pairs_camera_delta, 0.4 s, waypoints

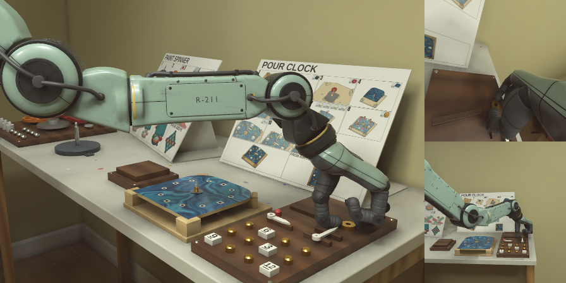R 231 148 756, 0 97 25, 100 0 1, 10, tips 22 35 129, 24 74 131, 8 53 89, -13 49 80. Camera 1164, 0 -97 -24

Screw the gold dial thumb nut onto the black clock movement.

position x=+0 y=-2 z=-1 grip=-10 thumb thumb_x=+0 thumb_y=+4 thumb_z=-2 index index_x=+1 index_y=-5 index_z=-3 middle middle_x=+0 middle_y=+0 middle_z=-3 ring ring_x=+0 ring_y=+0 ring_z=-3
